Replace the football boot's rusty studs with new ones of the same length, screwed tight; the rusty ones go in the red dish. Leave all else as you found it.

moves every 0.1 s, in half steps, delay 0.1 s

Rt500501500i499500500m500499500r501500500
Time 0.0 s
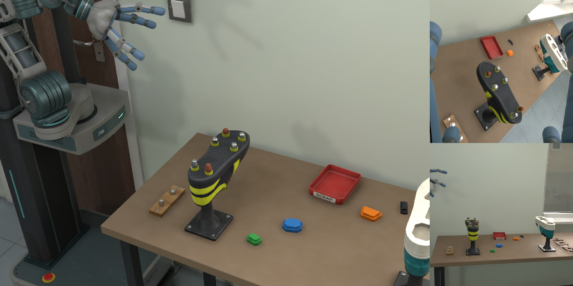C534 R447667634586551495492503400160t500407658i593500658m500593658r407500658e336659668

R501500499t500512500i488500500m500488500r512500500
R504500496
R504500493t500511500i489500500m500489500r511500500
Rt500510499i490500499m500490499r510500499
Rt500511500i489500500m500490500r510500500
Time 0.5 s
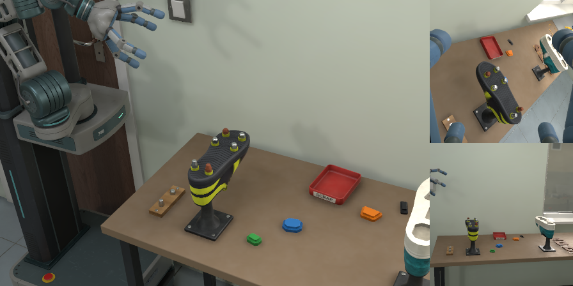C534 R448667633586551495492503400144t500419658i582500658m500582658r418500658e337658668

Rt500511500i489500500m500489500r511500500
Rt500512500i489500500m500489500r511500500
Rt500511500i489500500m500489500r511500500 B504500501
Rt500511500i489500500m500489500r511500500 B515500505
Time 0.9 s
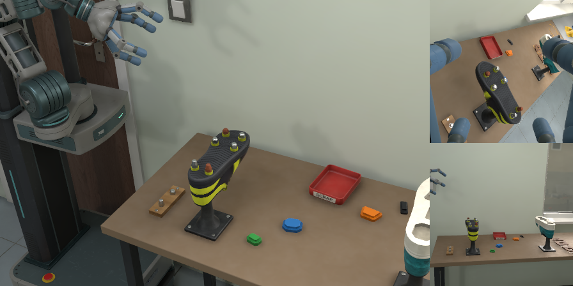C534 R448667633586551495492503400119t500432658i570500658m500570658r430500658e337658668

Rt500512500i489500500m500489500r511500500 B529500510
Rt500512500i489500500m500489500r511500500 B538500513
Rt500512500i489500500m500489500r511500500 B538500512
Rt500512500i488500500m500488500r512500500 B527500509
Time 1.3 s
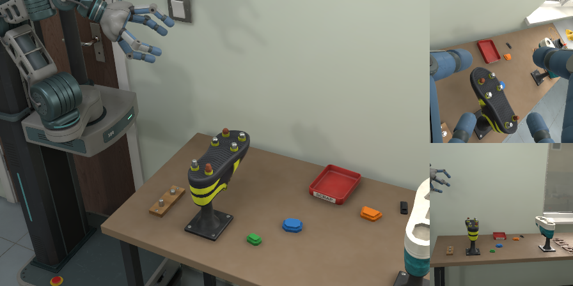C534 R461667629586551497495503400089t500448658i556500658m500556658r444500658e351658661

Rt500512500i488500500m500488500r512500500 B511500505
Rt500513500i487500500m500487500r513500500
Rt500513500i487500500m500487500r513500500
Rt500513500i487500500m500487500r513500500
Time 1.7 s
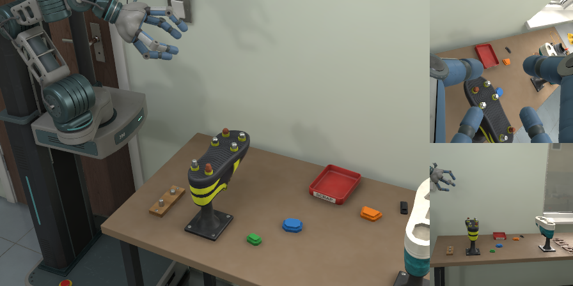C534 R466666629586551498496503400060t500463658i542500658m500542658r458500658e354658660

Rt500513500i487500500m500487500r513500500
Rt500506499i487500499m500487499r513500499
Rt500506499i492500499m500488499r512500499
Rt500508496i488500495m500488495r512500495
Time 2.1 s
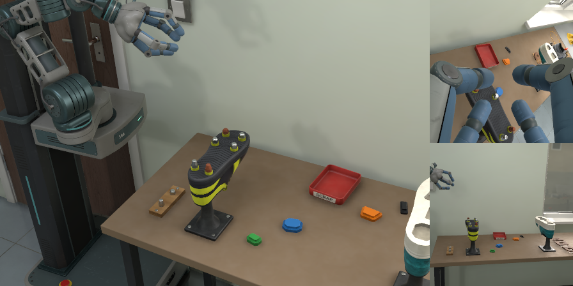C534 R466667629586551498496503400032t500476657i527500658m500527658r473500658e354658660

Rt500502500i495500500m500496500r504500500
Rt500507497i487500495m500489495r511500495
Rt500513494i478500489m500479489r521500489
R503510492508504506500t500501500i498500499m500498499r502500499
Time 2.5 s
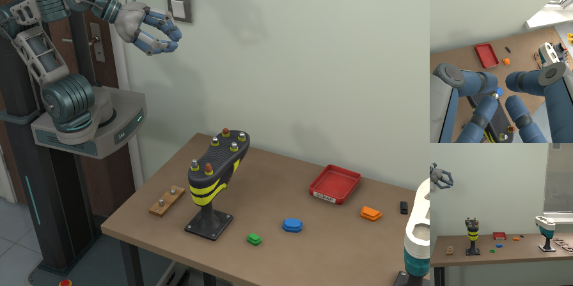C534 R466667629586551498496503400015t500483655i516500655m500517655r483500655e354658660

R509524477520512514500t500504499i493500497m500493497r507500497
R517540459531524523500t500491505i511500506m500510506r490500506
R522554443540532531500t500493503i509500505
R526562435546540537500
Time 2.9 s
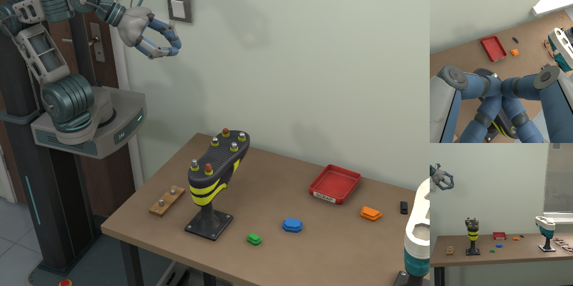C534 R468673623578562498483519403012t500484656i514500654m500514655r486500654e362651653

R525568431547546539500
R526570432543552540500
R528570431538554541500r499500500
R528568431533558541500
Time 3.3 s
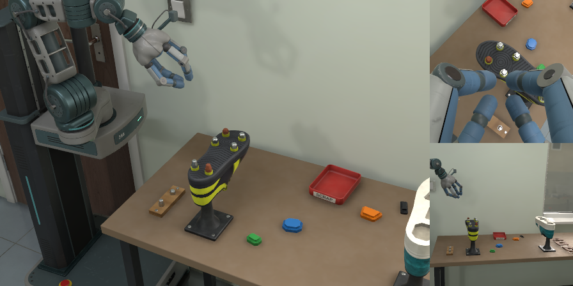C534 R473687610559580499449537422023t500479657i521500657m500521658r480500657e375644644

R526568430530560540500
R528568431524562540500
R529570430518562540500
R529566435513562539500
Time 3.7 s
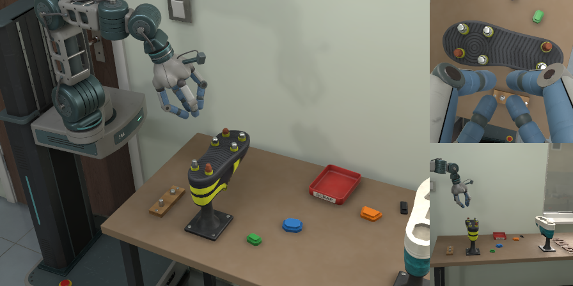C534 R478704593528596500409526468023t500479657i521500658m500521658r479500657e403642628

R525560441507558536500
R520550453504548529500
R515536466500534521500
R509520479498520513500
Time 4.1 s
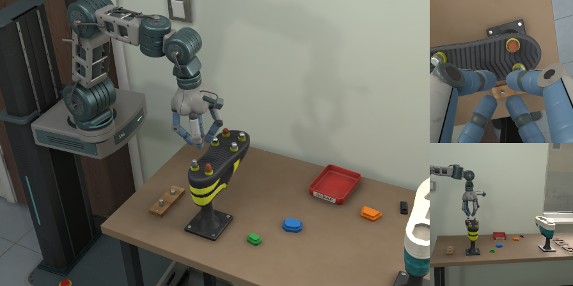C534 R482717581504600501400503507023t500479657i521500658m500521658r479500657e422645621

R503506492498508504500
hold
hold
R502500499
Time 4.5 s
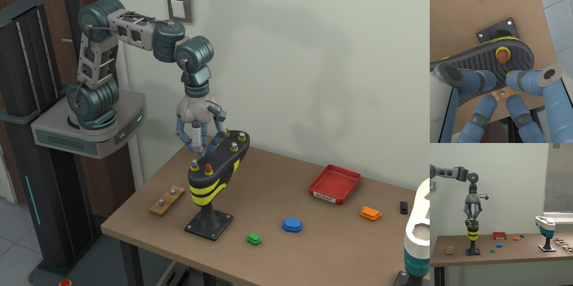C534 R483718579500600501401500513023t500479657i521500658m500521658r479500657e424646620

R511506485
R518514471
R518528471
R513538481
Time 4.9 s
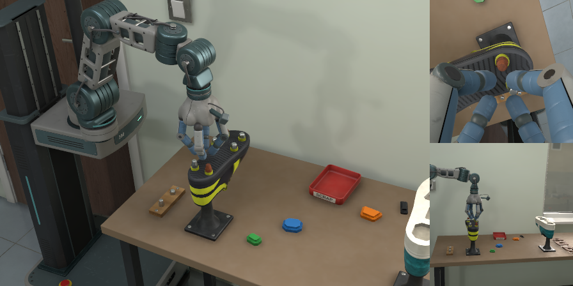C534 R485720576500600500401500513023t500479657i521500658m500521658r479500657e427647618

R506538492
R503532497
R500520500
R500510500
